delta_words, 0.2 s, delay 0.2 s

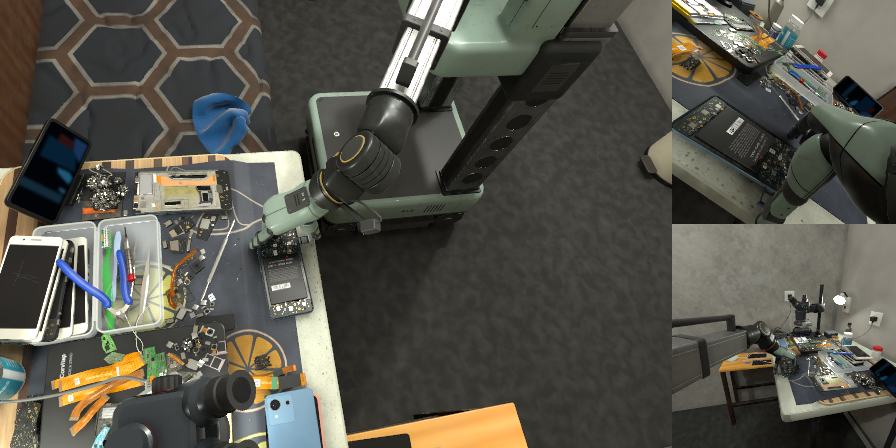R 12 716 303, -4 100 -1, -97 -4 -24, 70, tips 15 -11 123, 15 104 124, 6 43 74, -10 40 66. Camera 725, 13 90 42, 99 -14 0

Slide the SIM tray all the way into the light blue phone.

R left 3 down 5 near 1 tipaway 0 close 8t500508502i500495501m500500500r500500500
